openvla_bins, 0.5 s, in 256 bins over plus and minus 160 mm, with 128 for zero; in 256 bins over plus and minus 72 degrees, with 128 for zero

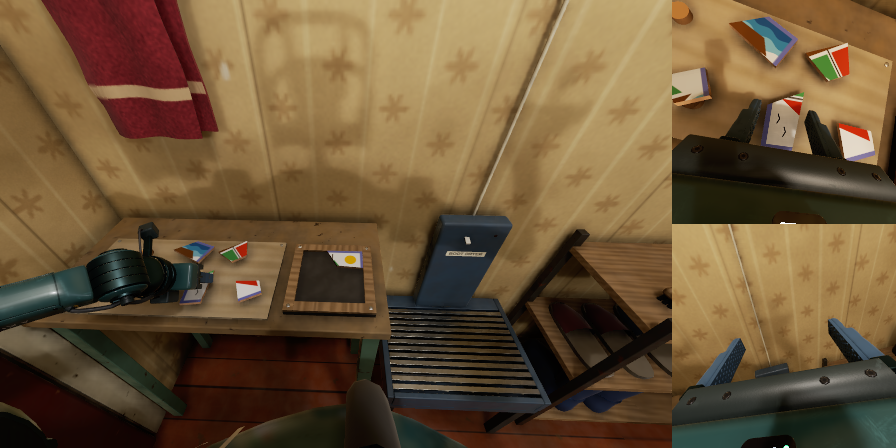R 458 -110 170, 22 -57 79, 97 7 -22, 110. L -317 122 573, -3 23 97, 100 -4 4, 59. Base. Head 6 40. Camera 1291, 0 -77 -64

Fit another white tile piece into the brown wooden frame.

128 128 128 128 128 128 255 128 134 133 128 128 128 136 128 128 128 128 128
